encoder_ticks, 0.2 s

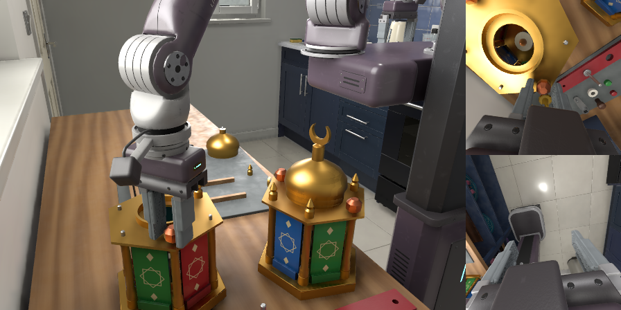R joints 13 2 20 125 0 34 -13, 328 -247 329, 0 0 -100, 0 -100 0, 94. L joints 119 46 30 65 0 40 -168, -171 603 169, 0 -1 -100, -76 -65 0, 33. Torso joints 861. Base. Camera -602 691 464, 85 -36 -39, -39 -92 0
2192,2073,2272,3465,2049,2431,1904,94,3403,2567,2389,2790,2046,2499,134,33,861,0,0,2048

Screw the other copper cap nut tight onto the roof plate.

2192,2073,2272,3465,2049,2431,1904,94,3403,2556,2390,2799,2048,2501,206,38,861,0,0,2048
